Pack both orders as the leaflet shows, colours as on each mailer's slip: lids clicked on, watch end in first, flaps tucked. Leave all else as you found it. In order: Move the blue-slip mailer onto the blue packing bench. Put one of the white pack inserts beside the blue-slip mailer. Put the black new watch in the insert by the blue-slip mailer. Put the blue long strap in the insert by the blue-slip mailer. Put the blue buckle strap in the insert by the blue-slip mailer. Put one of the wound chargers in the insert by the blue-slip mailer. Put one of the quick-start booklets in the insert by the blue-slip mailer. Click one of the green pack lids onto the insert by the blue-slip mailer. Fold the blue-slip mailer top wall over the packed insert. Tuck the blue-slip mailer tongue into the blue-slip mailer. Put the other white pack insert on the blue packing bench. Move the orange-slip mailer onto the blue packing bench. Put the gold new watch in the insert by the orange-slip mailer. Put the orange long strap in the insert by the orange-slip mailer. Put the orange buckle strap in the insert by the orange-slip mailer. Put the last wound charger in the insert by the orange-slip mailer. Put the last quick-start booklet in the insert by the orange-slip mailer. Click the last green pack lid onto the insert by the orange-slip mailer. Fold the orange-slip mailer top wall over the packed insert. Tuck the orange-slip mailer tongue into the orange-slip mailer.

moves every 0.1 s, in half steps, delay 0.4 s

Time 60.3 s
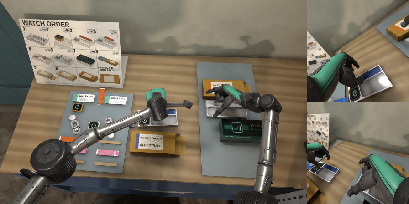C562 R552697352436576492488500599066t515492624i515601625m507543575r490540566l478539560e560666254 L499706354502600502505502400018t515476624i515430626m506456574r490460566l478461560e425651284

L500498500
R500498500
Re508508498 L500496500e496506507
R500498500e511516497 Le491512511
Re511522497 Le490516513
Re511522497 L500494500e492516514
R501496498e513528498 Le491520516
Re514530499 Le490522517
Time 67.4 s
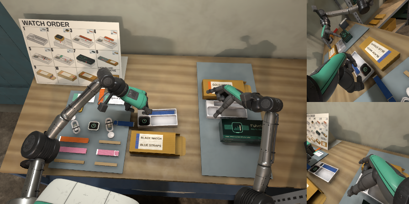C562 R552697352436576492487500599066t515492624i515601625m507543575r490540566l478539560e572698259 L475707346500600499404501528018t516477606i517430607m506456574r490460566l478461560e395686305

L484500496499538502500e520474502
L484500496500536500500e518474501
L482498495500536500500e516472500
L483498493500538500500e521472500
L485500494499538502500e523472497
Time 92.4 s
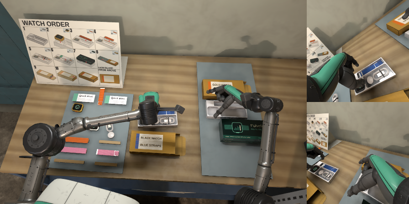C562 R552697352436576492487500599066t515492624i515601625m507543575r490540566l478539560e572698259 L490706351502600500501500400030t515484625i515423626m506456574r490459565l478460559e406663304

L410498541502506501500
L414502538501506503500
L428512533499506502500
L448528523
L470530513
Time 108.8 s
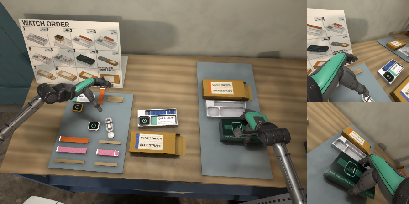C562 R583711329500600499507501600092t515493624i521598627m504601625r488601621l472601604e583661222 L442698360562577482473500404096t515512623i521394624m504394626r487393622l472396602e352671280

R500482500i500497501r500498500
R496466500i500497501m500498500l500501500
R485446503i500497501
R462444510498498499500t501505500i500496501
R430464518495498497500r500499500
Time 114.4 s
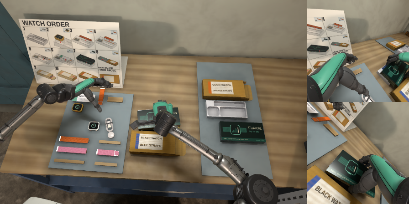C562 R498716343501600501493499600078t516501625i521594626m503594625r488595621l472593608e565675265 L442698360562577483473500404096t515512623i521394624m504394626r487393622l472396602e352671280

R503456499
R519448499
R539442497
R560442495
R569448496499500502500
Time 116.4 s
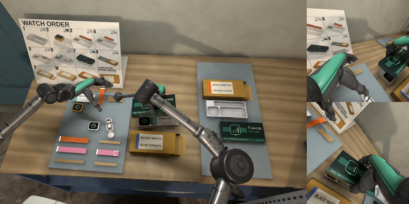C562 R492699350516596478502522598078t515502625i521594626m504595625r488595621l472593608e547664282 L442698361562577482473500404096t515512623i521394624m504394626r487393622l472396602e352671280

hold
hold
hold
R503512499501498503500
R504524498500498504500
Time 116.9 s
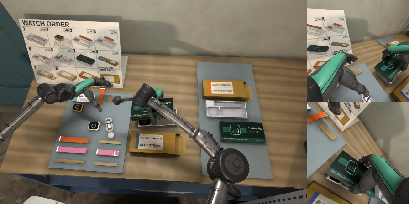C562 R491707351516596478502522597078t515502625i521594626m504595625r488595621l472593608e546668283 L442698360562577482473500404096t515512623i521394624m504394626r487393622l472396602e352672280

R504528498
R501522494
R500512484502500501500
R505504475
R516500479
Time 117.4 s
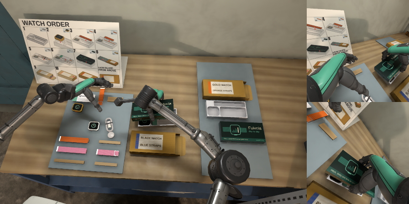C562 R492709351515596478501522598078t516502624i521595626m504595625r488595621l472593608e547669282 L442698360562577482473500404096t515512623i521394624m504394626r487393622l472396602e352672280

R524498491t499511500e521494487
R519500495504498500500
R513502494509498501500
R508504491512498500500
R506502490513498501500
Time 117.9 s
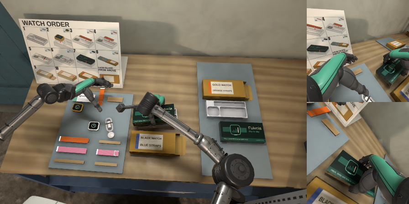C562 R493713347514597479501521598078t516502624i521595626m504595625r488595621l472593608e551671279 L442698360562577482473500404096t515512623i521394624m504394626r487393622l472396602e352672280

R506502490513498501500
R506504490513500501500
R506508490515500502500
R505508491516498504500
R507510495509498508500
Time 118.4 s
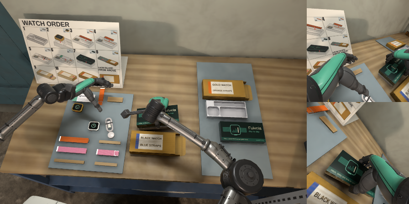C562 R497713345514598487499513599078t515502624i521595626m504595625r488595621l472593608e557672275 L442698360562577482473500404096t515512623i521394624m504394626r487393622l472396602e352672280

R508510498503498511500
R507508500500500512500
R507508500499500509500
R507506500499500509500
R504506500499500509500
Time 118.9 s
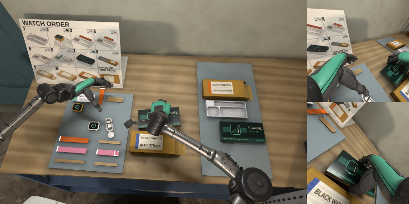C562 R498716343511599500498500600078t515501624i521595626m504595625r488595621l472592608e562674269 L442698360562577482473500404096t515512623i521394624m504394626r487393622l472396602e352672280

R503504499t499513501i499495500
hold
hold
hold
R500508500t499519500i500491501m501494500
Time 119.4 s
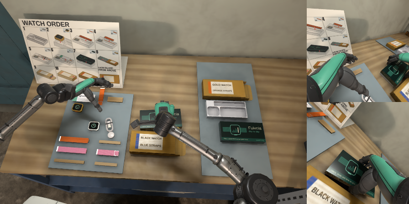C562 R500718343502600500498500600079t515501624i521595626m504595625r488595621l472592608e565675265 L442698360562577482473500404096t515512623i521394624m504394626r487393622l472396602e352672280

R498518499t500525499i500489501m501492500r500497500
R498522499i499488501
R500518500t500525499i499487501m501491500l500498501
R500518500
R500520500t500525499r500496500
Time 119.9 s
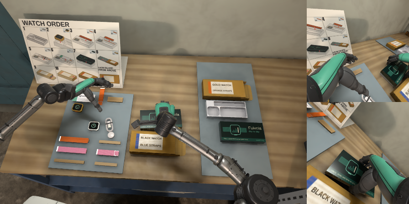C562 R500719343501600500498500600079t515501624i521595626m504595625r488595621l472592608e566675265 L442698360562577482473500404096t515512623i521394624m504394626r487393622l472396602e352672280

R501520498
R501520498
hold
hold
R501508498
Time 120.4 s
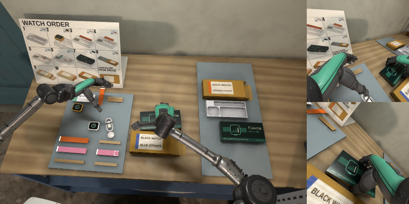C562 R499722344502600500498500600078t515502624i520594626m504595625r488595621l472592608e565677265 L442697360562577483473500404096t515512623i521394624m504394626r487393622l472396602e352671280

R501498498i500489501l500499500
R501488498t501524500m501492500e503488499
R501474498
R508450493502502501500
R521436484502504501500
R548450468500510500500
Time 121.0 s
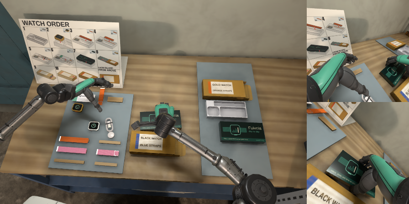C562 R500721344502600499498501600078t515501624i521594626m504594625r488595621l472591608e565677265 L442698361562577482473500404096t515512623i521394624m504394626r487393622l472396602e352672280

R572476451500514500500
R586494443500516500500
R588498440498516499500t499523499m500493500r501496500
R589498438497516501500
R588498440499516502500
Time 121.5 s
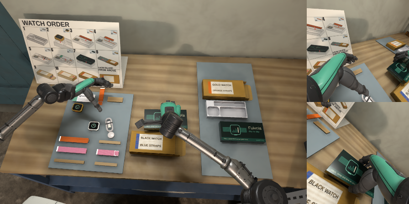C562 R505710340502600500502500600078t516501625i521594626m505594625r488595621l473590609e569672261 L442698361562577482473500404096t515512623i521394624m504394626r487393622l472396602e352671280

R588500440498516499500
R588502440498516499500
R579506446498516499500
R565510454500514500500
R543522469500508500500
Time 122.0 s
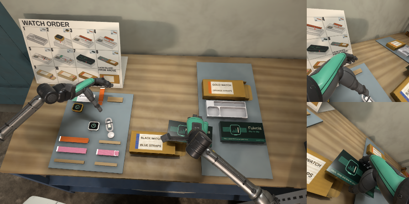C562 R530709322502600500518499598078t516501625i521594626m504594625r488594621l473590609e581666237 L442698360562577482473500404096t515512623i521394624m504394626r487393622l472396602e352671280

R523530483498504499500
R510536494
R503532499t498523499l499503499
R498518499
R498504499
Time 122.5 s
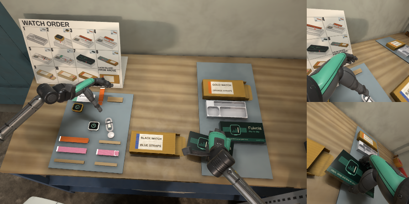C562 R547713310502600500529499596078t516501625i521594626m504594625r488594621l473590609e583658215 L442697360562577482473500404096t515512623i521394624m504394626r487393622l472396602e352671280

hold
hold
R479496504500500496500t499528499i500487501m501491500l499500500 L531500474501498503500
R459494507498498492500t501540496i499481501m501488500r500494500 L563500446500496507500
R458496506497498489500t501541495i499480501 L579498435502494508500
R468498503499500490500t501541494i499479500m500487499 L578498436502494508500
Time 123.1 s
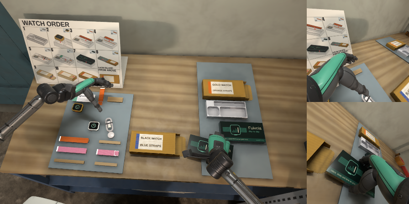C562 R547719310503600499530500595078t515501624i521594626m504594625r488595621l472591608e583658215 L442698360562577482473500404096t515512623i521394624m504394626r487393622l472396602e352671280

R479500497499500495500r500493501 L576498435502496508500
R486498492499500497500 L576498435501496510500
R493498489 L576496435501496510500e536488530
R494498490500498500500 L576498435502496508500
R494500499500492500500r501494500 L576500435502496508500
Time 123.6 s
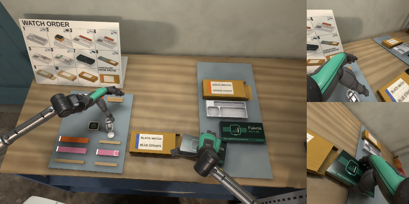C562 R540718311510600497529500596077t515502625i521594626m504594625r488595621l472591609e583662223 L457698348558580486477500403096t515512623i521394624m504394626r487393622l472396602e354670282

R492500509500484500500 L578500436501496510500
R490500513499480502500 L577498438501494510500
R490500513499480502500 L571498441500494507500e573486530
R489498515500482500500 L542500462
R486498513502484501500 L514500487501500503500
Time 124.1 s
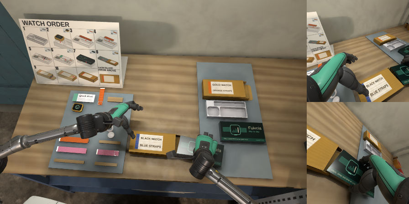C562 R537718309511599497527500596077t515502625i521594626m504594625r488595621l472591609e583663224 L477697331552585490481500402096t515512623i521394624m504394626r487393622l472396602e365668290

R479500509501490503500
R474500506
R468500503501500503500
R467500502e497506526
R461502500501500503500l501498500
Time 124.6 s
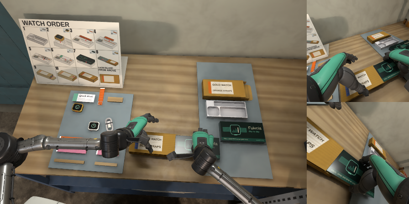C562 R535719313511599498511500599077t515502625i521594626m504594625r488595621l472591609e583663225 L491697319548588493484500401096t515512623i521394624m504394626r487393622l472396602e379666296

R460500502501500503500 L498498499
R470500499
R487500499t503541494l499502500
hold
hold
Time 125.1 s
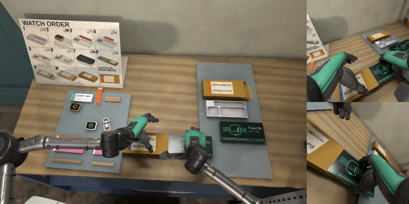C562 R527719314508600499509500600077t514502624i520594626m504594625r488595621l472590609e582666231 L491698320547588492484500401096t515512623i521394624m504394626r487393622l472396602e379666296

hold
hold
L497500501
hold
hold
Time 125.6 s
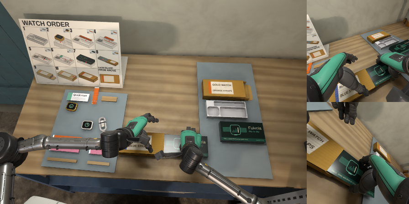C562 R524719314508600499509500600077t514502624i520594626m504594625r488595621l472590609e582667234 L491697320547588493484500401096t515512623i521394624m504394626r487393622l472396602e379666296

Rt504541494r500494500l499501500
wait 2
R501500498l499499500
R505500499
R505502499499500497500
R503502499500500493500l499501500
R496502500
R490500501
R486500501t500541494l502498501
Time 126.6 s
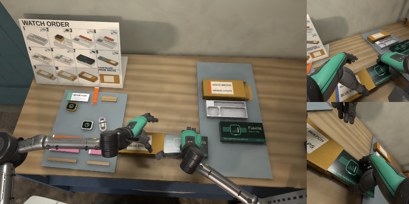C562 R524719314508600499509500600077t515502625i520594626m504594625r487595621l471590609e582666233 L490697320547588492484500401096t515512623i521394624m504394626r487393622l472396602e379666296

R484500500
hold
Rm501487499r501493500l500499500
hold
Rl499501500
